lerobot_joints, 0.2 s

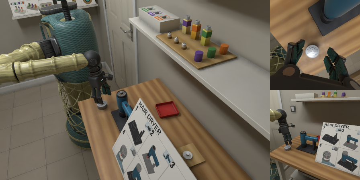R joints 111 42 81 121 -81 -83 -133, 623 -71 943, 12 4 -99, 52 -85 3, 72. Torso joints 505. Camera 1395 -347 1643, -65 41 -64, 56 83 -4
{"j1.pos": 110.9, "j2.pos": 41.7, "j3.pos": 80.8, "j4.pos": 121.2, "j5.pos": -80.7, "j6.pos": -82.5, "j7.pos": -133.2, "grip.pos": 64, "t1.pos": 505.4}

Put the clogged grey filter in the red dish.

{"j1.pos": 113.1, "j2.pos": 42.2, "j3.pos": 82.5, "j4.pos": 122.1, "j5.pos": -87.2, "j6.pos": -78.9, "j7.pos": -126.8, "grip.pos": 52, "t1.pos": 505.8}
